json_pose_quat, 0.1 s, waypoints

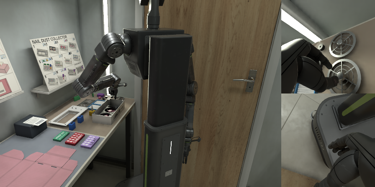R 0 -291 474, 28 -49 -82, -41 71 -57, 81, tips 13 -10 103, 18 89 104, 3 90 105, -11 90 102, -24 88 86. L 463 51 805, 0 0 -100, -96 27 0, 8, tips 13 -25 104, 13 -54 104, 5 -36 61, -8 -34 54, -18 -33 49. Base. Camera -882 588 1400, 81 -46 -36, -48 -88 2
{"right": {"position": [0.000, -0.291, 0.474], "rotation": [0.078, -0.245, 0.923, -0.288], "gripper": 0.081, "thumb": [0.013, -0.010, 0.103], "index": [0.018, 0.089, 0.104], "middle": [0.003, 0.090, 0.105], "ring": [-0.011, 0.090, 0.102], "little": [-0.024, 0.088, 0.086]}, "left": {"position": [0.463, 0.051, 0.805], "rotation": [0.001, -0.603, 0.798, 0.002], "gripper": 0.008, "thumb": [0.013, -0.025, 0.104], "index": [0.013, -0.054, 0.104], "middle": [0.005, -0.036, 0.061], "ring": [-0.008, -0.034, 0.054], "little": [-0.018, -0.033, 0.049]}, "base": [0.000, 0.000, 0.000]}

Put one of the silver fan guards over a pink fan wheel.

{"left": {"position": [0.463, 0.051, 0.804], "rotation": [0.002, -0.600, 0.800, 0.001], "gripper": 0.010, "thumb": [0.013, -0.022, 0.104], "index": [0.013, -0.057, 0.105], "middle": [0.005, -0.036, 0.063], "ring": [-0.008, -0.034, 0.056], "little": [-0.017, -0.033, 0.050]}}
